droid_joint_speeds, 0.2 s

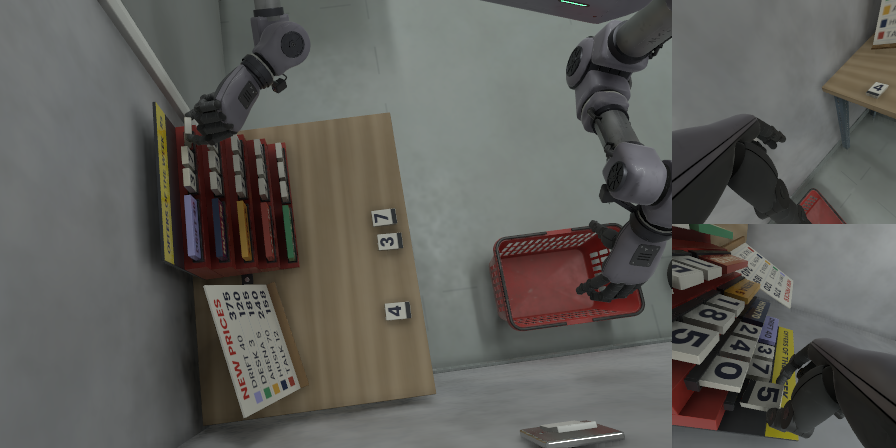R joints -56 43 114 -85 -57 64, 270 -485 223, 40 -88 -27, 90 33 27, 18, tips 16 23 125, 22 68 126, 5 45 65, -12 42 58, -27 39 53. L joints -12 -3 138 -2 -99 5, 334 257 187, -17 -8 -98, -98 -10 18, 96, tips 15 12 123, 26 -105 124, 5 -106 125, -16 -106 122, -40 -102 103. Torso joints 541. Base. Camera 578 -144 1101, -21 -5 -98, -23 97 0

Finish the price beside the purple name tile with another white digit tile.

[0.04, -0.05, -0.03, -0.04, 0.05, 0.00, 0.97, 0.000, 0.000, 0.000, 0.000, 0.000, 0.000, 0.000, 0.000, 0.000, 0.000, 0.000, 0.000, 0.000, 0.000, 0.000, 0.00, 0.01, 0.00, 0.01, 0.00, 0.01, 0.00, 0.000, 0.000, 0.000, 0.000, 0.000, 0.000, 0.000, 0.000, 0.000, 0.000, 0.000, 0.000, 0.000, 0.000, 0.000, 0.000, 0.000, 0.000, 0.00]
